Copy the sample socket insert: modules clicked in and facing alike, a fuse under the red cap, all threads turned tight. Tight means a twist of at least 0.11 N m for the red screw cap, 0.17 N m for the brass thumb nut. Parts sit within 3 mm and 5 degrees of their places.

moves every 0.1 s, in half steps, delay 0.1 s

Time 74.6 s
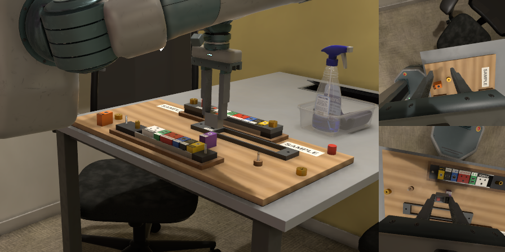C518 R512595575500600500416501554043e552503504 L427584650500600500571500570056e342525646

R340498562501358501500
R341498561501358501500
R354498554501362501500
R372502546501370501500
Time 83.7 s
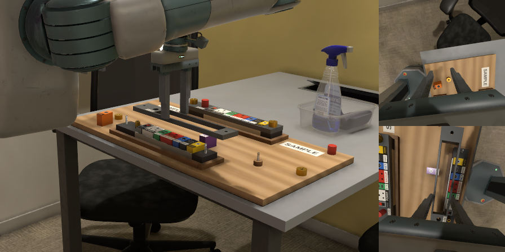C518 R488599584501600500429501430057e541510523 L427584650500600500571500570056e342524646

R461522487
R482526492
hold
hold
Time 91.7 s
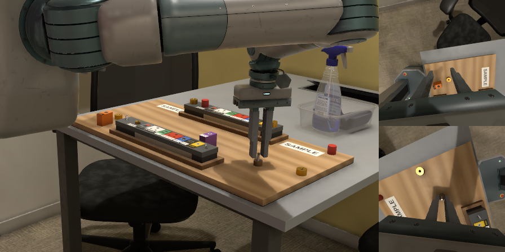C518 R545612549500600500403500475017e566518471 L427584650500600500571500570056e342525646

hold
R499498499500500500497
hold
R499498499500500500497
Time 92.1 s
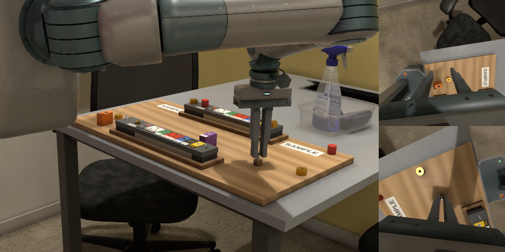C518 R545612549500600500403500475011e566518471 L427584650500600500571500570056e342525646

hold
R500498497500500500497
hold
hold
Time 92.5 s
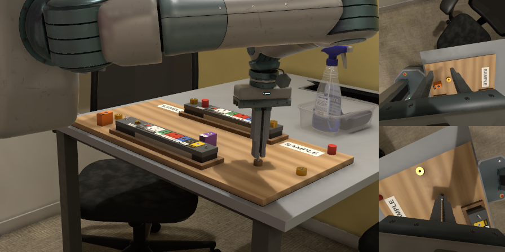C518 R545612549500600499403500475005e566518471 L427584650500600500571500570056e342525646

hold
R500496497
R500492497501500501507
R500484497
R500478497
R493470501501498499500
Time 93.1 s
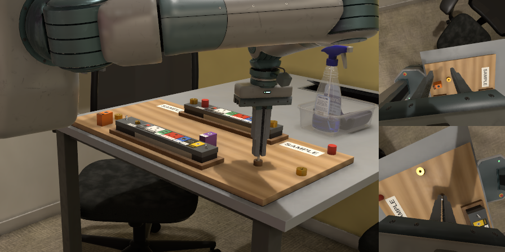C518 R545610549499600500403499475005e566517470 L427584650500600500571500570056e342525646

R483466508
R459450521500494500500e490464534
R435430535500490500500
R407422552500484500500
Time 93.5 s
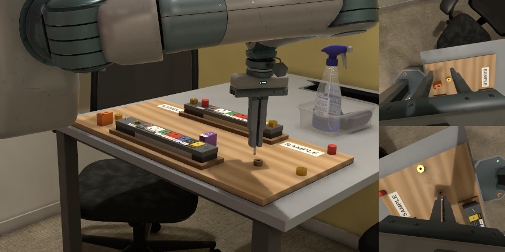C518 R540603552500600500404500472005e565512473 L427584650500600500571500570056e342525646

R382430567500480500500
R365452577499476501500
R357474581499470501500 L500498497
R356490582500466500500e441492637
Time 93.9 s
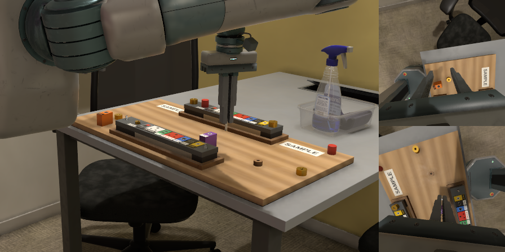C518 R520594564500600499408500460005e559506491 L427584650500600500571500570056e342525646

R355498581501464501500e436496631
R355498581503464500500
R355500581501466501500
R357506581501470501500
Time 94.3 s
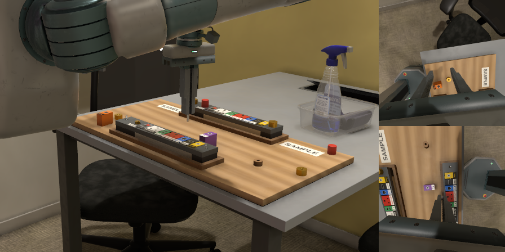C518 R496594578500600499419500442005e547505514 L427584650500600500571500570056e342525646

R363512579501474501500
R379518569501480501500
R401520555503484500500
R430518536503490500500
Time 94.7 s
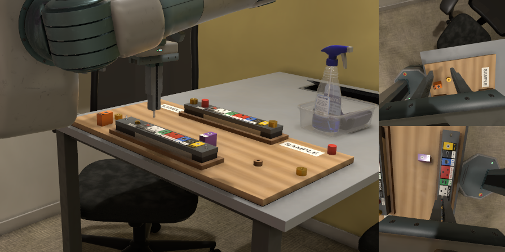C518 R475596590500600499427499431005e532509532 L427584650500600500571500570056e343525646

R461514519503494500500
R483508508
hold
hold
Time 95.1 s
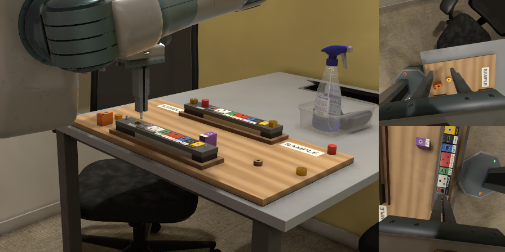C518 R470598593500600500429500430005e529511535 L427584650500600500571500570056e343525646

hold
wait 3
R493500504
R485500511
R481502515
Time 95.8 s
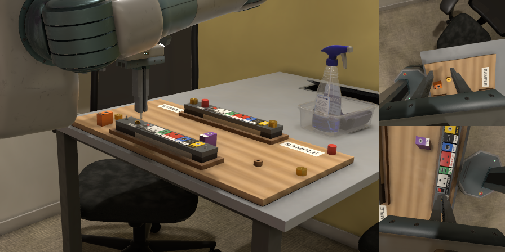C518 R469599594500600500429500430005e528511536 L427584650500600500571500570056e343525646

R484502512
R490506507
R496508501
R499512499
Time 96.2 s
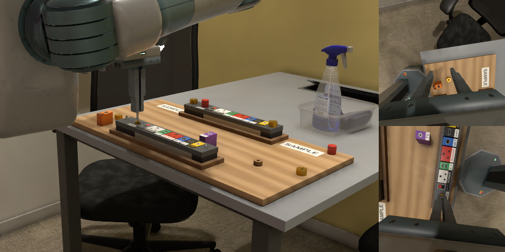C518 R467600596500600500429500430005e526512538 L427584650500600500571500570056e343525646

R500512497
hold
hold
R500500497
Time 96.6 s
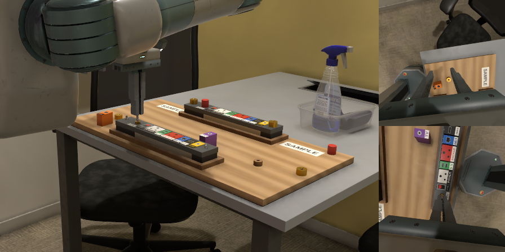C518 R467602596500600500429500430005e525513538 L427584650500600500571500570056e343525646

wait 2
R500504497
R500510497
R500516497
R500518497
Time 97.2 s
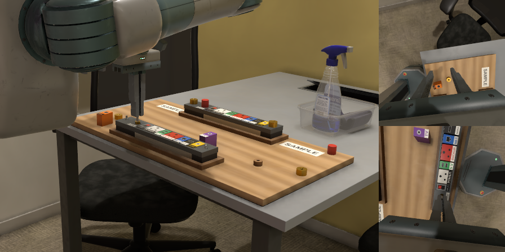C518 R467603596500600500429500430005e526514538 L427584650500600500571500570056e343525646

R500516497
R499512499
R499506499
hold
